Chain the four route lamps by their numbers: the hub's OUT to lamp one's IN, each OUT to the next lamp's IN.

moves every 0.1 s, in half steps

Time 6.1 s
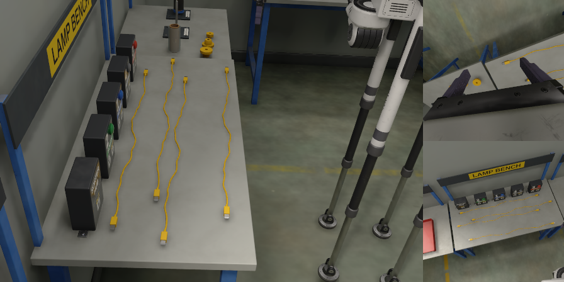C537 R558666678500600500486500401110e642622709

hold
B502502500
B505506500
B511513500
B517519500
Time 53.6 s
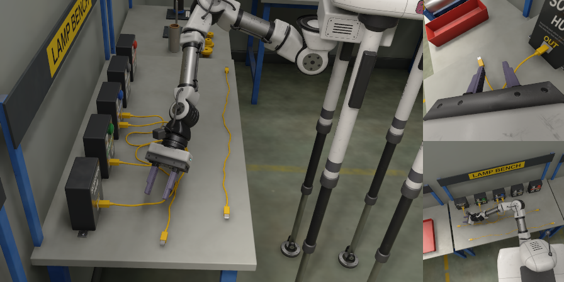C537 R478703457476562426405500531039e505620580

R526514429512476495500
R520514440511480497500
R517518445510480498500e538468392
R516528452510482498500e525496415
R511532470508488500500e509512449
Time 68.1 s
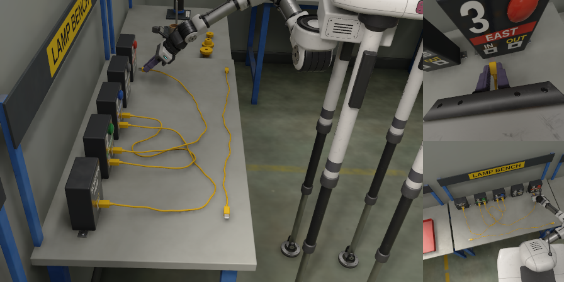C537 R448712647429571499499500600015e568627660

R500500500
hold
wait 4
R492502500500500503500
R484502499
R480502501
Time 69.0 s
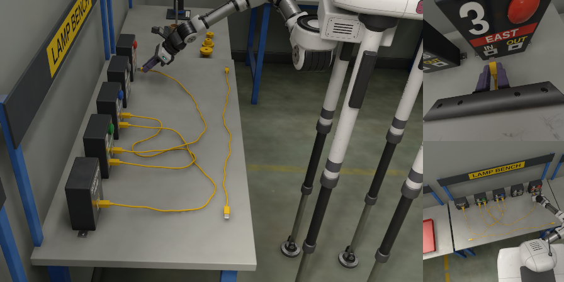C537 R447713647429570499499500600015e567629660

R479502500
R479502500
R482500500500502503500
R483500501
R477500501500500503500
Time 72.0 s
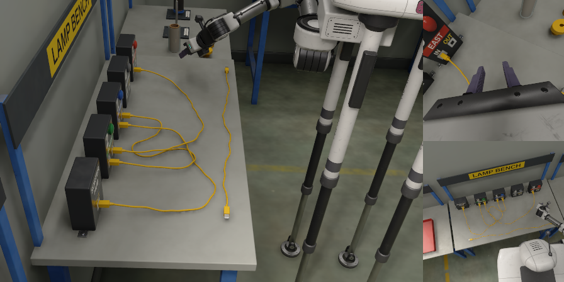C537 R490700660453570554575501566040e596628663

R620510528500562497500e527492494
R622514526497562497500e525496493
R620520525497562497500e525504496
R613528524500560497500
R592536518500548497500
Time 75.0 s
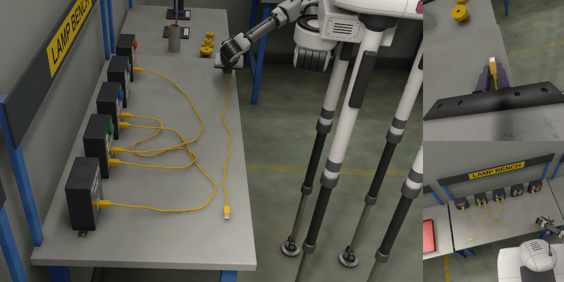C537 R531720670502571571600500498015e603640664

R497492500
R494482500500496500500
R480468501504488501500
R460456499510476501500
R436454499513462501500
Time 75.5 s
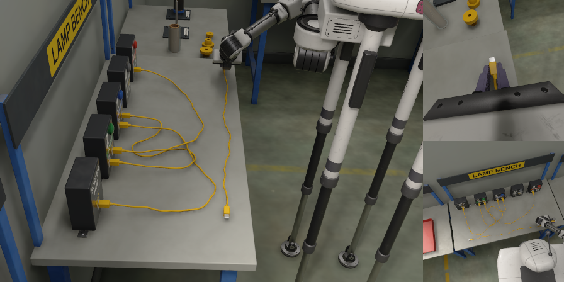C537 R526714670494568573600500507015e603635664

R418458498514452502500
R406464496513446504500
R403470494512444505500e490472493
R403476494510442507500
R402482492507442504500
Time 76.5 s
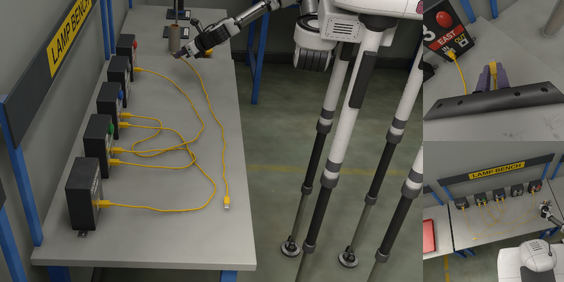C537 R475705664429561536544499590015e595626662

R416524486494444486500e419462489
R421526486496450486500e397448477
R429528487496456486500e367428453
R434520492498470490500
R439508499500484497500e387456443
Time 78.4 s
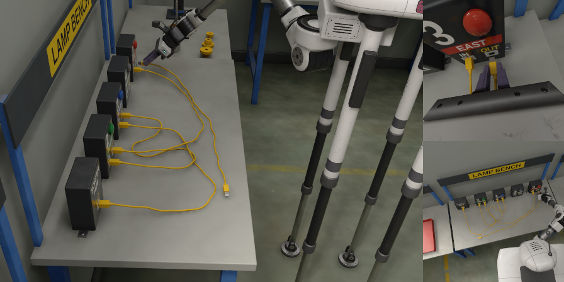C537 R446712661429570499499500600015e554610647

R480500501
R480500501
R483500501
R483500501
R476502500500500503500
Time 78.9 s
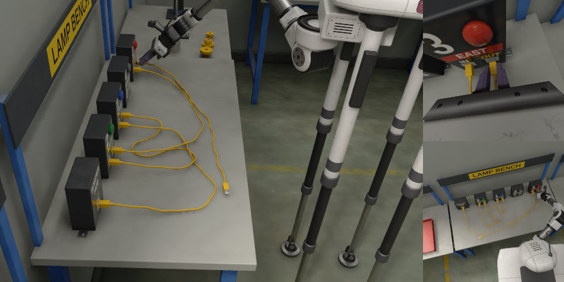C537 R442712661429570499499500600015e549611645

R473502500502500504500
R473502500500500506500
hold
hold
R493500499501500501500
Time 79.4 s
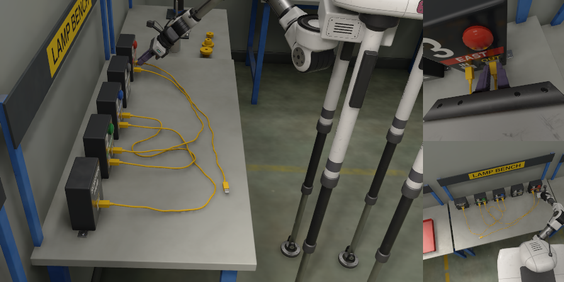C537 R440712661428569499499500600015e549612645

R503500500501500499500
R504500498
hold
hold
R501500499499500499517e504504504
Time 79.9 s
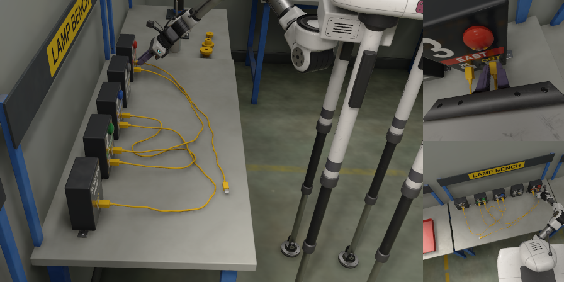C537 R440712661428570500499500600015e549612645

R500500500e503504503
R500500500500500500500e500502500
R501500499e501500501
R506496500
R511490497500498500503
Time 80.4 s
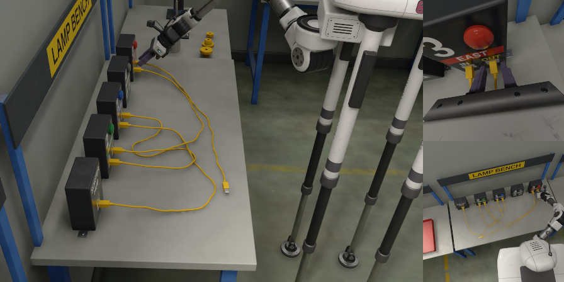C537 R441712661428570500499500600035e550612646

R522480482500494500500
R533474460499490501504
R543474431500482503500
R542478414500476503500e562492521
R527488441500482503500e542502516
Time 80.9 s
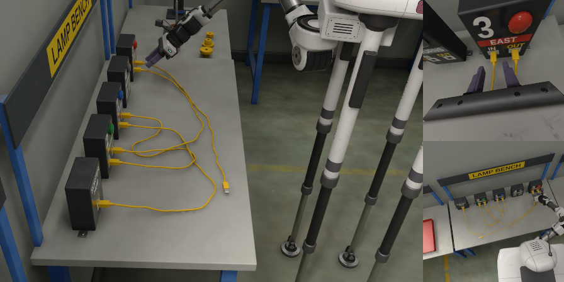C537 R451706646428568490485499599039e562607649

Re519506509
hold
Re503506506
R500500500
hold
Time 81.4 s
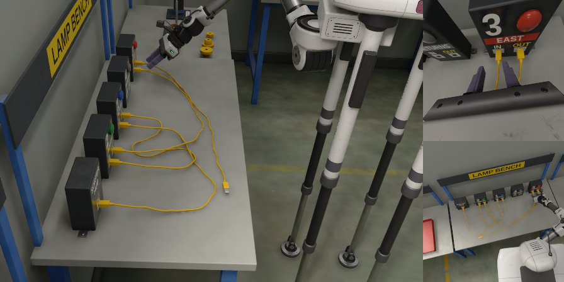C537 R451706645428568488483500599039e565609651

Re504506504
hold
hold
Re506506505
R500500500
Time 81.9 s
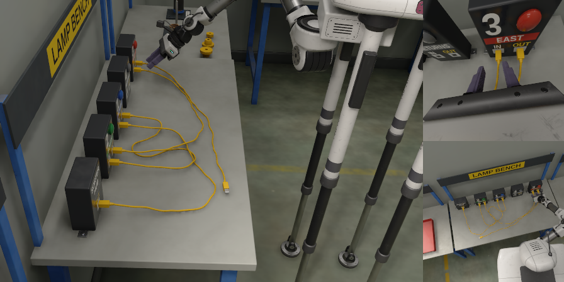C537 R451706645428568488483500599039e566610652

hold
Re504506504
hold
Re507508507
hold
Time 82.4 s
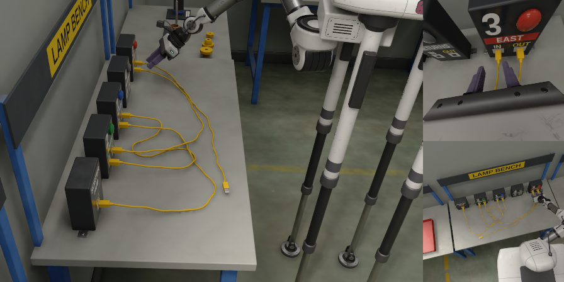C537 R451706645428568488483500599039e567612653

Re507508507
Re508512510
Re510514509
Re512516511
Re515522513
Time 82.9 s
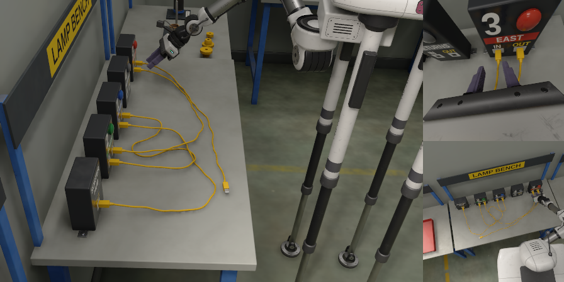C537 R451706645428568488483500599039e569615655

Re518526516
Re524540521
R501500501e528552525
Re531568528
R503500497e533574527
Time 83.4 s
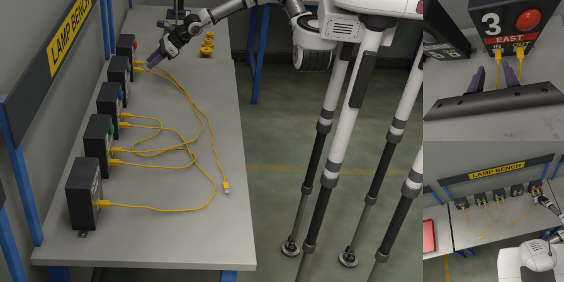C537 R452706645428568488483500599039e576627661

R518494457499488501500e533548517
R535486410500476503500e534514507
R547484386499470504500e528500501
R548488381499466504500
R548490381499466504500e520520505
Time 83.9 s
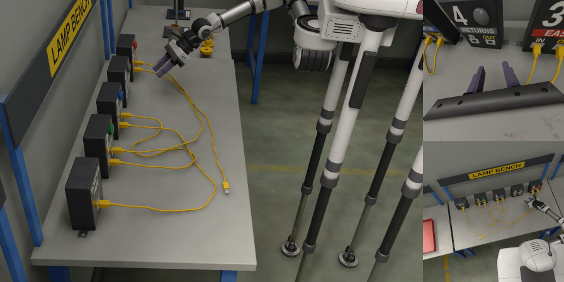C537 R463702619431566470460499592039e584633664

R549490380497468503500e514524505
R551492381499468501500
R551492381499466501500
R551494381497466500500
R551496384497466500500
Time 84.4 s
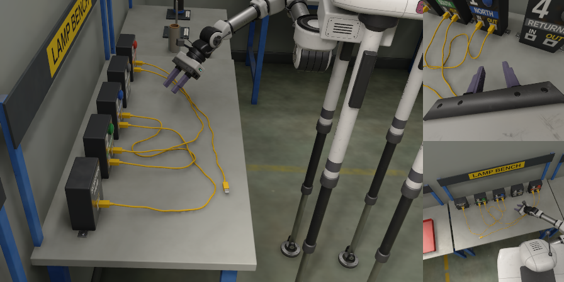C537 R477700587442564449434500575039e585636665

R551498384500468500500
R552498383500468500500
R552500383500468500500
R552502385501466499500
R552502385501466499500
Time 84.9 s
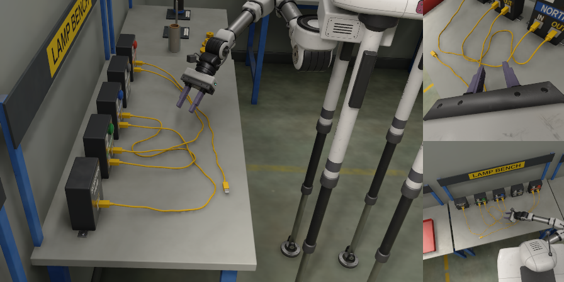C537 R492700556460565435414499552039e572636663

R552504385501468499500
R552506385501468499500
R552506388501468499500
R554506387503468497500
R554508387504468498500
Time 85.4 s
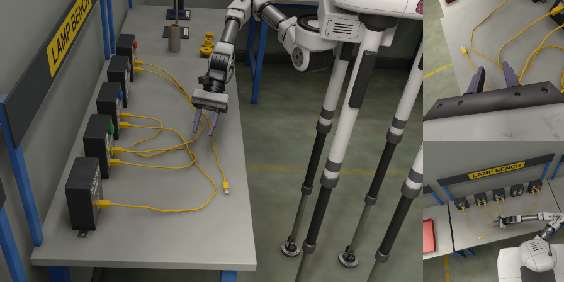C537 R508701525483567428403500523039e546638653

R552510388504468498500e389508426
R553512391504468498500e392508413
R551514393504470498500e399512406
R549518398504472501500e410516403
R540524420503476500500
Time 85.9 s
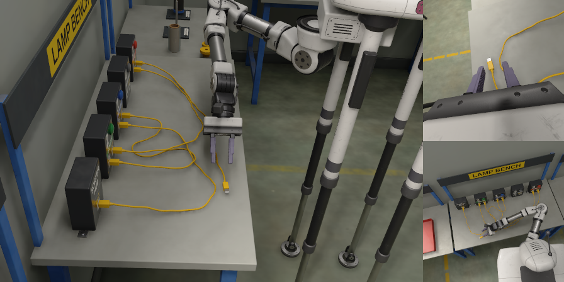C537 R522706497504570429400500495039e517641629

R527530446503484500500
R513528474500492500500
R504520493
R500510500500500500500
hold
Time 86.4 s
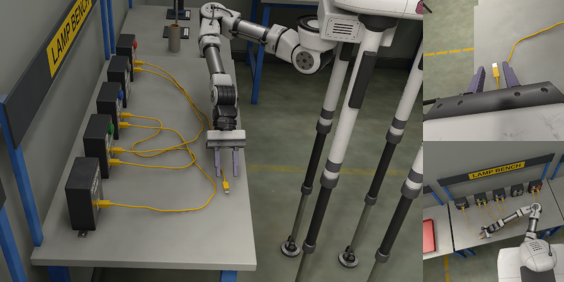C537 R525711491508570429401500489039e511646620

hold
hold
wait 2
R500512500500498500497
R500526500500498500492
R500536500
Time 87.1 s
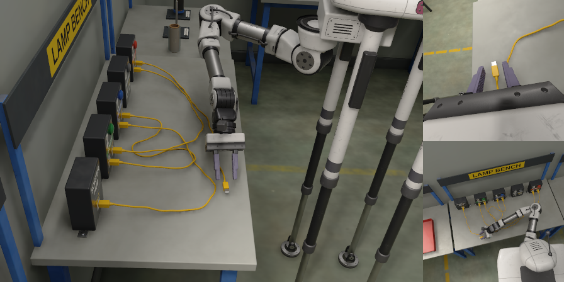C537 R525715492508570430401500488039e511647620

R499538501501500501500
R499530501
R501520501
hold
R500502500500500500469
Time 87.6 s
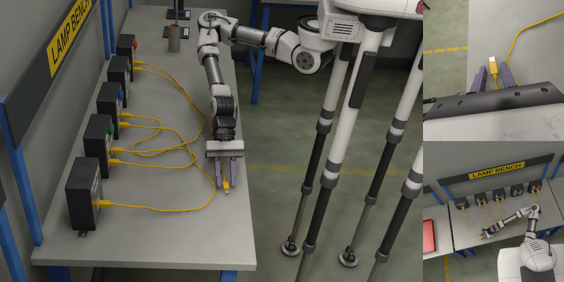C537 R525721492508571430401500488024e510653619

hold
R499500499
hold
hold
hold
R500492500
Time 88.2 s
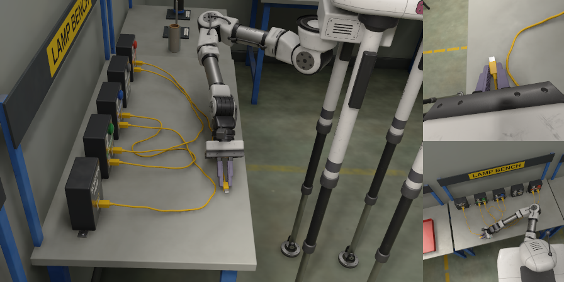C537 R525721492508571430401500488015e510653619

R499482504500502500500
R487470520500510500500
R471462541500518500500e531472547
R457462566500530500500e550474573
R445464585500540500500e568484586
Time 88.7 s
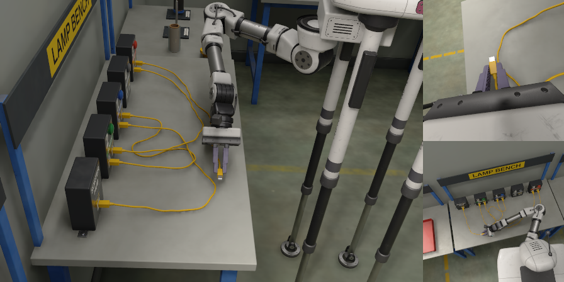C537 R519713500498571430400500502015e517648629

R437470597500544500500e581492592
R433474601500546500500e585492582
R432478603500546500500
R433482604500546500500
R435486605500546500500
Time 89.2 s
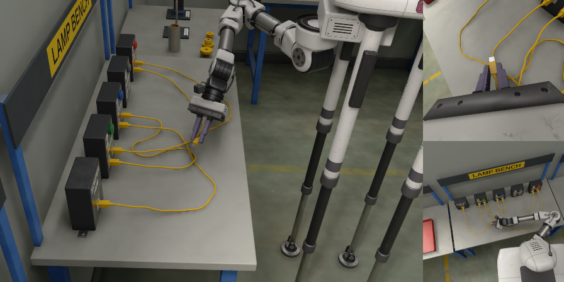C537 R500706527469571436410500544015e540646651

R435490605500548500500e576506544
R433494607500548500500
R435498608501548501500
R435502608501548501500
R435504608500548500500e540520515
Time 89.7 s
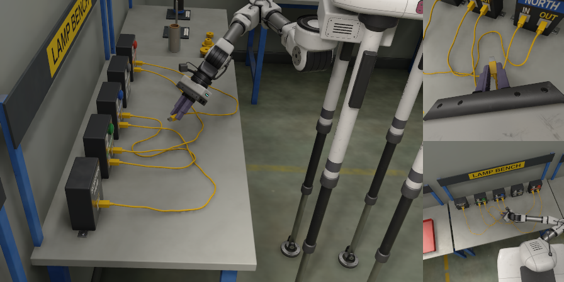C537 R481704556444571456438500579015e558650660

R436508609500548500500e532518513
R438512611500548500500e526524507
R439516609500546500500
R439518606501546501500
R441520595501542501500e494524497
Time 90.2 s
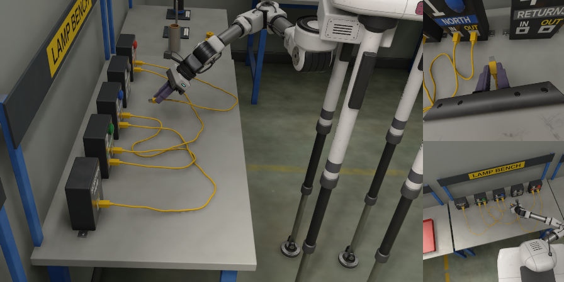C537 R463708586431571484478500598015e564657662

R445524582500536500500
R446520557500524500500
R451514531500514500500
R465506512
R479502502501502501500
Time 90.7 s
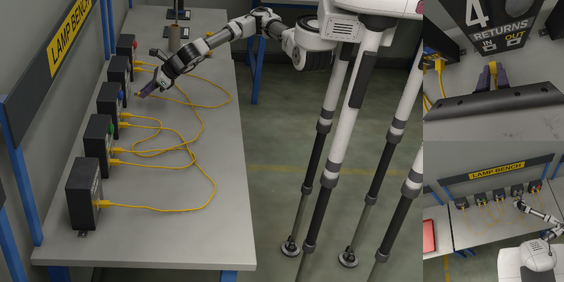C537 R450713599429571499499501600015e559661660

R490500499
hold
R500500500
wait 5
R493500499
R484502499
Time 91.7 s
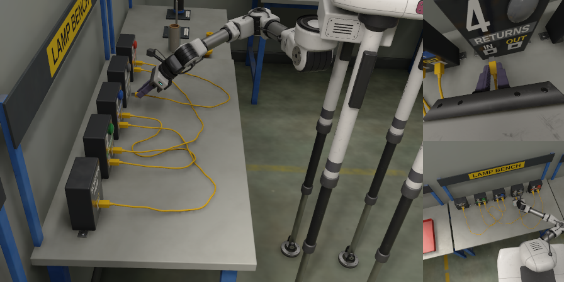C537 R447713599429570499499500600015e557662660

R480502498
R479500500
R480498498
R483500501
R482500500500500503500e490498496
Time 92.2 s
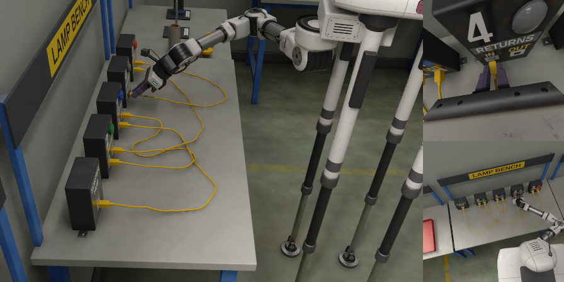C537 R443713599429571499499500600015e553662658

R476500500
R476502500502500504500
R475502501500500506500
R480502501
R483502501
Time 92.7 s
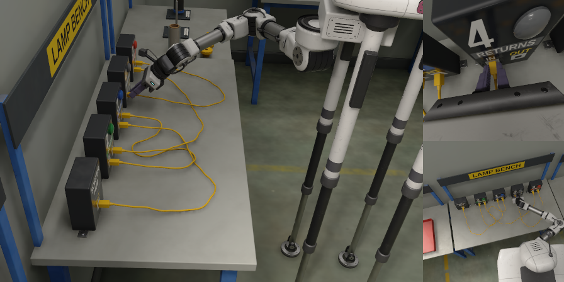C537 R441713599429570499499500600015e551662657

R492500500500500503500
R503500500
R503500500
R503500500500500500500
hold
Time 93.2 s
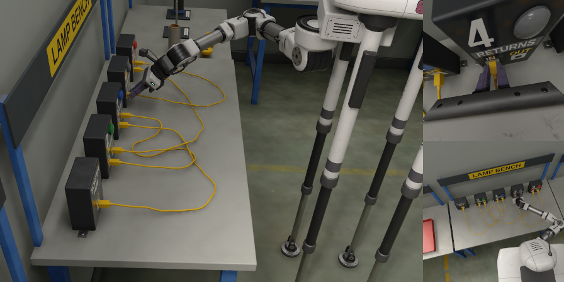C537 R441713599428570499499500600015e552662657

hold
R501500499500500500517
R500500500
hold
R500498500
R506494500
R514486499500500500513
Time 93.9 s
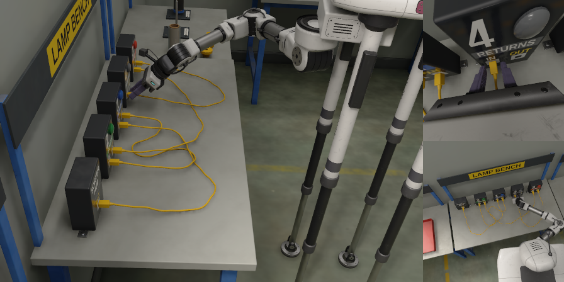C537 R442712599428570499499500600032e552662658

R530464500
R545442501500500500527e532456515
R558428501
R562422500500498500540
R561426498
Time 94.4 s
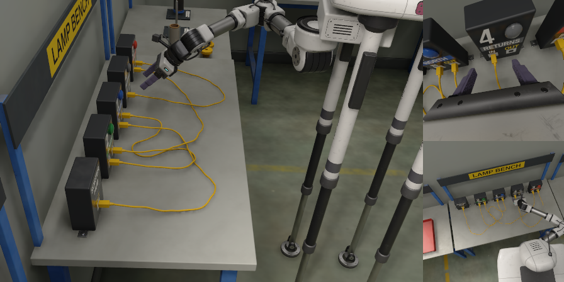C537 R454696599428570499499500600086e562651662

R555434499499500499524
R541450499
R525470499
R511486499
hold
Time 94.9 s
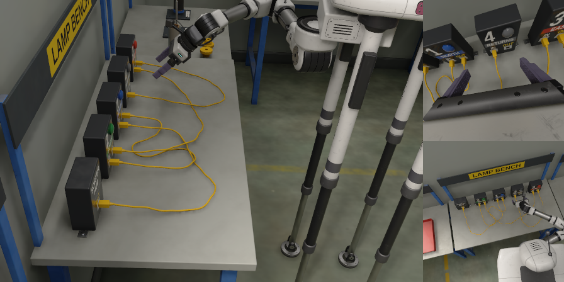C537 R464685599429570499499500600110e570645664

R500500500
hold
hold
hold
hold
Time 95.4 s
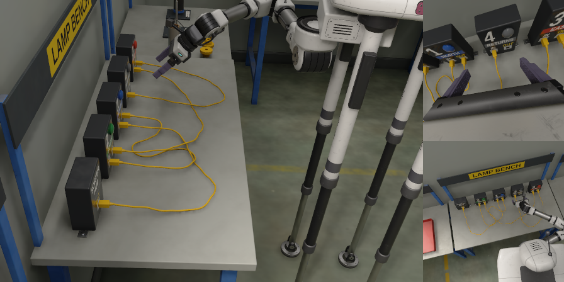C537 R464685599429570499499500600110e570645664

hold
hold
hold
hold
hold
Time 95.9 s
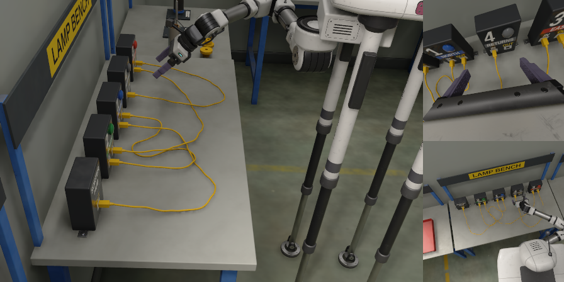C537 R464685599429570499499500600110e570645664

done
